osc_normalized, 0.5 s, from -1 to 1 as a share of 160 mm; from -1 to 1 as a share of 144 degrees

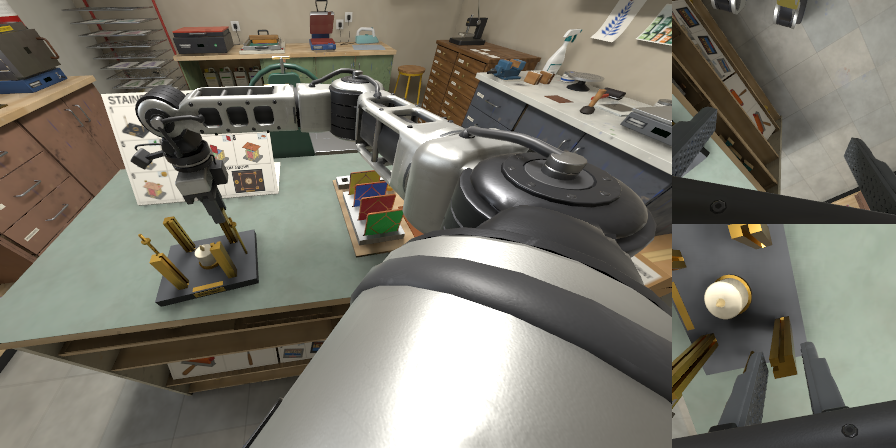R 509 -195 121, 0 0 -100, 80 -60 0, 30. L 237 148 300, 0 0 -100, 0 100 0, 110. Base. Head -53 47. Camera 88 -64 461, 41 -55 -73, -80 -60 0

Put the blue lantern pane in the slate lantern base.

[-0.270, -0.426, 0.183, 0.001, 0.002, -0.005, 0.60, 0.000, 0.000, 0.000, 0.000, 0.000, 0.000, -1.00, 0.000, 0.000, 0.000, 0.000, 0.000]
